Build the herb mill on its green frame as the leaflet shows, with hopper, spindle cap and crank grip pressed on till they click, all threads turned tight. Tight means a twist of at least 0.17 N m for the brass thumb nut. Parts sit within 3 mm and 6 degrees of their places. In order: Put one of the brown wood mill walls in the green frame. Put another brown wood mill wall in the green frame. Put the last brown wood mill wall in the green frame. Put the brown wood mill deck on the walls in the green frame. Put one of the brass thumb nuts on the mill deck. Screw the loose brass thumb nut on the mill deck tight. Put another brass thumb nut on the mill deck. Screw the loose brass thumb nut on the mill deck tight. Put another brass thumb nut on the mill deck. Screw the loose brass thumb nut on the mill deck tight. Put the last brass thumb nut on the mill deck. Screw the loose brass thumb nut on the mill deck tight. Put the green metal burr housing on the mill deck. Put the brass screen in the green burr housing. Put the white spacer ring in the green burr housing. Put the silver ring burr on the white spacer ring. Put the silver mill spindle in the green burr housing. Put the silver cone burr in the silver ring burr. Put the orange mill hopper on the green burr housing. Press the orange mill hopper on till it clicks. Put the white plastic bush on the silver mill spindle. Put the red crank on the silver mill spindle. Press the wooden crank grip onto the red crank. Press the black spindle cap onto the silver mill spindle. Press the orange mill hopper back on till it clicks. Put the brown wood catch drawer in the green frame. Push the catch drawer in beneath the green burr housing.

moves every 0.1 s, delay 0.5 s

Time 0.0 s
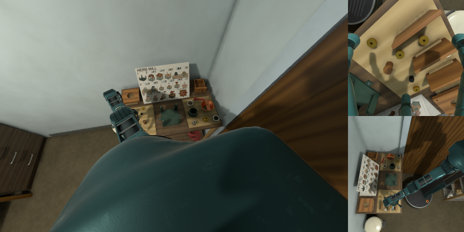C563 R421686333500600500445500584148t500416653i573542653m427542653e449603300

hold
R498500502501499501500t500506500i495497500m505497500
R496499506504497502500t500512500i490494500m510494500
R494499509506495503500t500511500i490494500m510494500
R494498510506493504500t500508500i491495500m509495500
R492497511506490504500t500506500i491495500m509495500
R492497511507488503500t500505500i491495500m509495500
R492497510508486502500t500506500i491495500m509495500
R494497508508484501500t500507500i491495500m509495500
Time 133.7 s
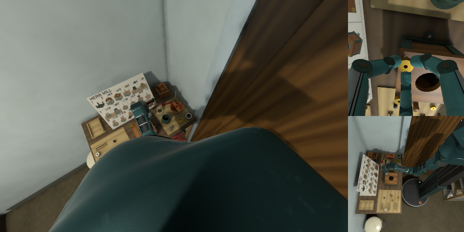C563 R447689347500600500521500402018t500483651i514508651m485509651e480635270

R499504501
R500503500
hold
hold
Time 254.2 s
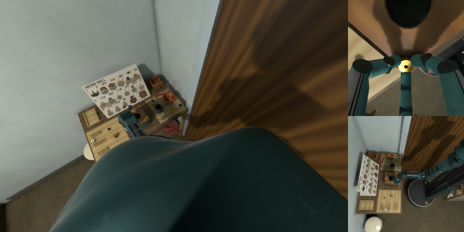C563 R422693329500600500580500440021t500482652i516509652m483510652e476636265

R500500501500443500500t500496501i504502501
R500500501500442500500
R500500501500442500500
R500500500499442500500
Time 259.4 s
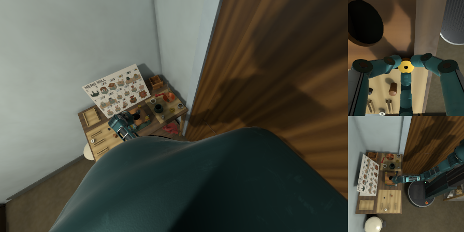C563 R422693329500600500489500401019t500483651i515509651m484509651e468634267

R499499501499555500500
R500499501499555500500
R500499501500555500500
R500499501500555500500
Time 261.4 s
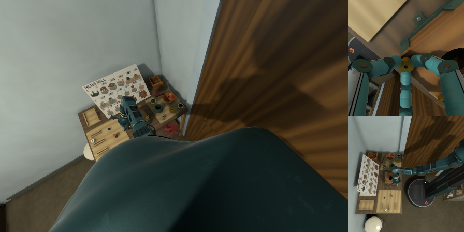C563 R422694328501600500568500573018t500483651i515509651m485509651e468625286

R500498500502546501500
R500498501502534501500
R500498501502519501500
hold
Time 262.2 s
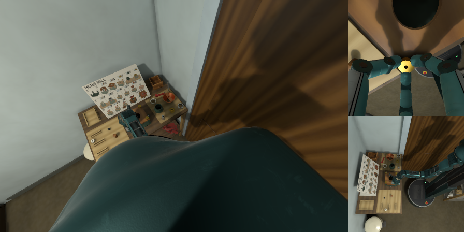C563 R422694328500600499583499444018t500483651i515509651m485509651e476636266

Rt500504498i495497497m506497497
Rt500499500i500500499m500500499
R501498500500499500500i501500500m499500500
R500497500500496500500t500498500i501501500m499500500
R500498500500488500500i502501500m499500500
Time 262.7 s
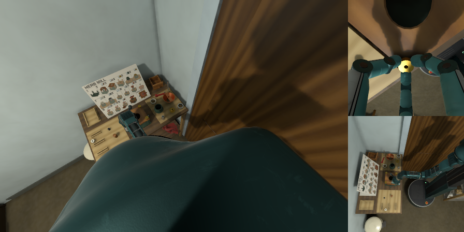C563 R422693329500600500579501439019t500483652i515509652m485509652e476636265

R500499500500479500500t500496500i504502500m497502500
R501501499500463499500t500495500i504502500m496503499
R501501500500450499500i503502501m496502500
R500500501500443500500m498501500
R500499501499442500500
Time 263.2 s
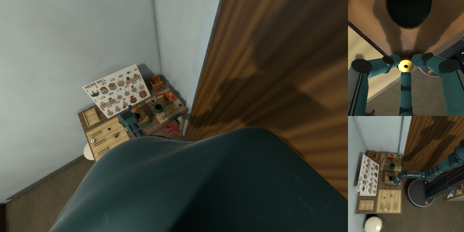C563 R422693329500600501580501441023t500481652i517510652m482510652e476636265

R499499501499442500500t500499500i501501500
R499500500500442500500
R500500500500442500500
R500500500500442499500
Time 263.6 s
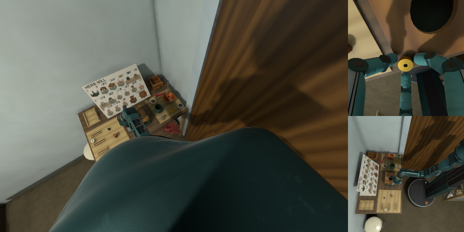C563 R422693329500600501600500494033t500475652i521512652m478513652e474633273

R500499500500442499500
R499499500499442499500
R499499500499442499500
R499499500500442499500
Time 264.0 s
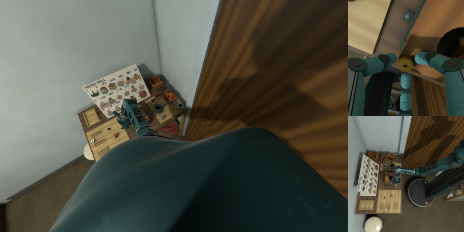C563 R422693329500600501579499561034t500475652i522513652m478513652e470628282

R500500499500442500500
R500500499500442500500
R499500500501442499500
R499500500501442499500
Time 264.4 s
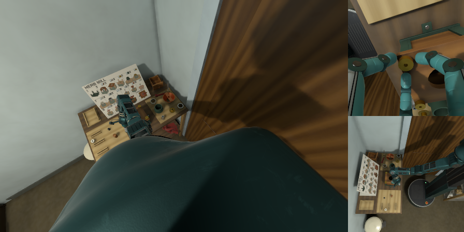C563 R422693329499600501509499600035t500474652i522513652m478513652e459617293

R499500500501442500500
R500500499501442500500
R500500499501441500500
R500500499501441500500
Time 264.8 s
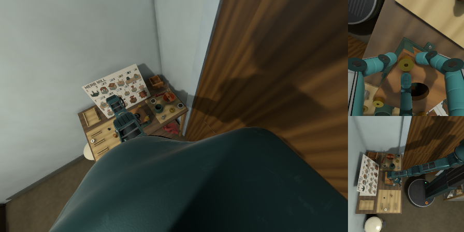C563 R422693329499600500426499568035t500474652i522513652m478513652e449609294

R500500500501442500500
R501501499501442500500
R501501499501442500500
R501500499501442500500
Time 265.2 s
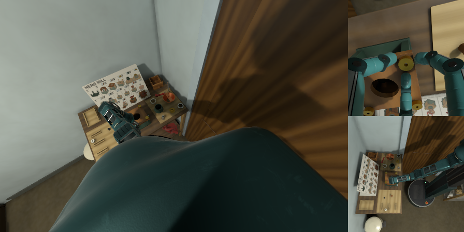C563 R422693329499600500400499492035t500474652i522513652m478513652e452620282

R500500500501442500500
R500500500501444500500
R500500500501451501500
R501500501500461501500
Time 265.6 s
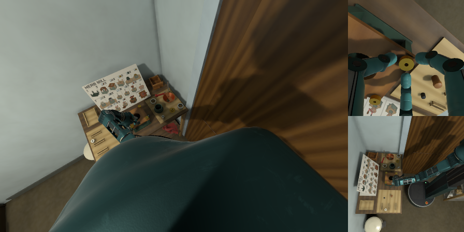C563 R422693329499600500430499428035t500474652i522513652m478513652e459628273

R500500500500473501500
R500500500500483500500
R500501500500492500500
R500500500500497500500
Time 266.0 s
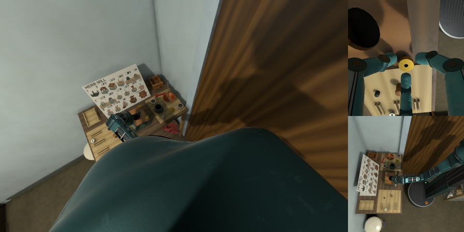C563 R422693329501600500513500401035t500474652i522513652m478513652e472635264

hold
hold
R500502500500501500500t500502500i498499500m502499500
R500503500500502500500t500507500i493496500m506496500
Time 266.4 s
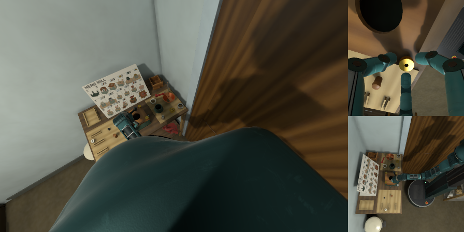C563 R422692329500600500545500411035t500474652i522513652m478513652e474636264

R500502500500504500500t500502500i497498499m503498499
R500500500500506500500t500512495i484491492m516491492
R500500500500513500500t500503500i497498500m503499500
R500500500500522500500t500499502i503502502m497502502
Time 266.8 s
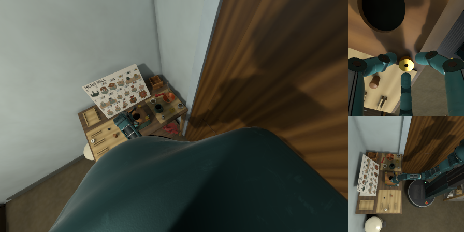C563 R422692329500600500547500412035t500474652i522513652m478513652e475636264

R500500500500537500500t500508497i488493494m512493494
R500500500499549500500t500521488i473484481m528484481
R500500500500556500500t500529481i466480471m535480470
R499499501500558500500t500527482i468481473m534481472
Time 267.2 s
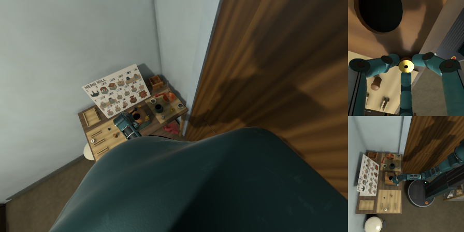C563 R422693329500600500541500409020t500482650i516509651m484509651e474636264

R499499501500559500500
R500498501500559500500
R499498501500558500500
R499498501499558500500
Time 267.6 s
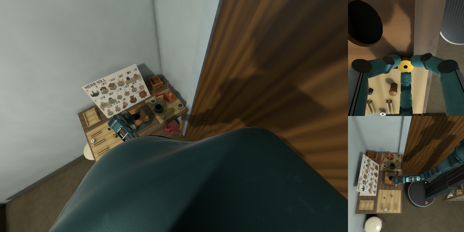C563 R422693329500600500497500400019t500482651i515508651m484509651e470635266

R500498501499558500500
R500498501499558501500
R500498501500558501500
R500498501499558501500
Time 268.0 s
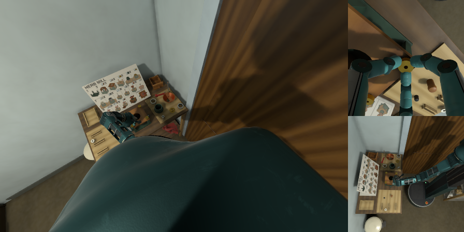C563 R422694329499600501418500442017t500483650i514508650m485509650e456625276

R500498501499559501500
R500498501499559501500
R500498501499559501500
R500498501499559502500i468482474
